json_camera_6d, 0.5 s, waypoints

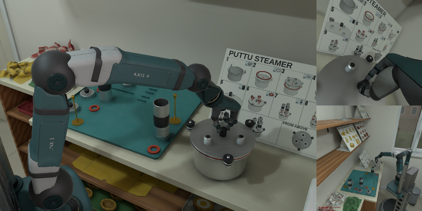R 205 69 1031, 2 83 55, 94 -21 28, 9, tips 16 29 124, 16 61 125, 7 45 63. Base. Camera 781, -2 -83 -56
{"arm": {"position": [0.205, 0.069, 1.031], "rotation": [-0.349, -0.513, 0.784, 0.937, -0.205, 0.283], "gripper": 0.009, "thumb": [0.016, 0.029, 0.124], "index": [0.016, 0.061, 0.125], "middle": [0.007, 0.045, 0.063]}, "base": [0.000, 0.000, 0.000]}

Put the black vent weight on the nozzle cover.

{"arm": {"position": [0.205, 0.072, 1.034], "rotation": [-0.349, -0.513, 0.784, 0.937, -0.206, 0.282], "gripper": 0.000, "thumb": [0.017, 0.039, 0.122], "index": [0.017, 0.051, 0.122], "middle": [0.007, 0.045, 0.063]}, "base": [0.000, 0.000, 0.000]}
